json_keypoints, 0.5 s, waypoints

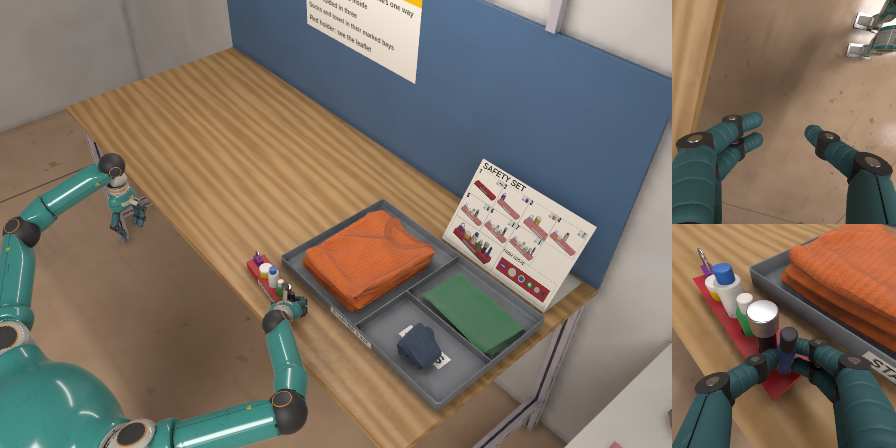R 705 -157 63, 71 38 -59, 52 -85 6, 9, tips 0 -12 144, 12 13 146, -12 14 146. L 580 364 181, 0 0 -100, -99 -11 0, 42, tips 0 30 146, 12 -29 147, -12 -29 147. Base. Camera -196 -975 1488, 59 43 -68, 58 -81 -1
{"right": {"points": [619.8, -203.1, 134.0, 697.4, -145.0, 61.8, 712.1, -169.3, 63.7], "thumb": [0.0, -12.3, 144.0], "index": [11.5, 12.9, 145.7], "middle": [-11.5, 13.8, 146.2]}, "left": {"points": [580.7, 363.6, 300.6, 549.5, 360.9, 180.7, 610.9, 367.4, 180.4], "thumb": [0.0, 29.8, 145.7], "index": [11.5, -29.1, 146.5], "middle": [-11.5, -29.1, 146.7]}, "base": [0.0, 0.0, 0.000]}

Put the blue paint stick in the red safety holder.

{"right": {"points": [619.8, -203.0, 127.1, 699.6, -148.5, 55.3, 710.0, -165.6, 56.6], "thumb": [0.0, 1.9, 137.4], "index": [11.5, 2.4, 141.8], "middle": [-11.5, 1.0, 141.0]}, "left": {"points": [580.7, 363.6, 300.5, 549.5, 360.9, 180.7, 610.9, 367.4, 180.4], "thumb": [0.0, 29.3, 145.6], "index": [11.5, -28.7, 146.5], "middle": [-11.5, -29.3, 146.7]}}
